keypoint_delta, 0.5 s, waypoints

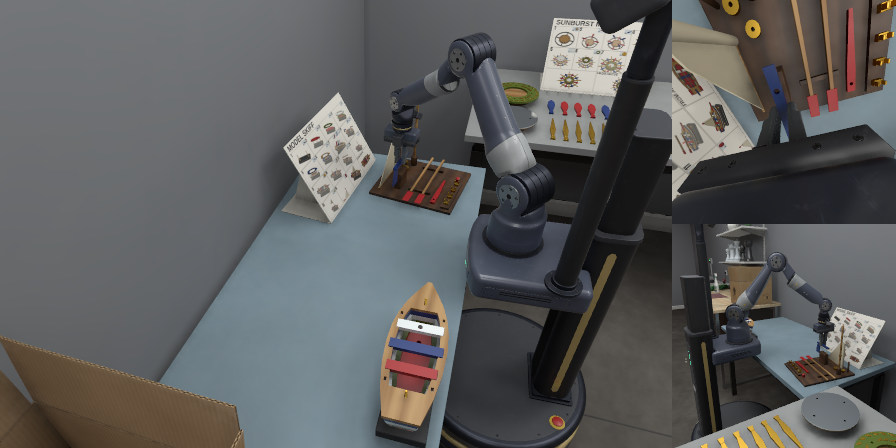R 184 920 1447, 0 100 0, 89 0 -46, 13. Base. Camera 1788, -3 64 77, 100 4 0

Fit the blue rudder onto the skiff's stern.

R490445383509500495486500507 B500500500
